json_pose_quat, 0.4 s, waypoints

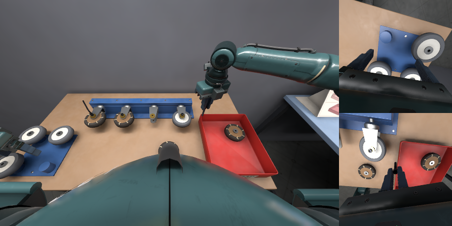R 438 -153 201, 0 0 -100, 33 -94 0, 12. L 269 572 120, 1 -2 -100, -1 100 -2, 110. Base. Head 0 50. Camera 106 0 551, 64 0 -77, 0 -100 0
{"right": {"position": [0.438, -0.153, 0.201], "rotation": [0.001, 0.986, 0.169, 0.000], "gripper": 0.012}, "left": {"position": [0.269, 0.572, 0.120], "rotation": [0.007, -0.005, 1.000, -0.009], "gripper": 0.110}, "base": [0.000, 0.000, 0.000], "head": [0.001, 0.871]}

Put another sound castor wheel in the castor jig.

{"right": {"position": [0.438, -0.153, 0.202], "gripper": 0.000}, "left": {"position": [0.242, 0.673, 0.109], "rotation": [0.007, -0.005, 1.000, -0.002]}, "head": [0.003, 0.871]}
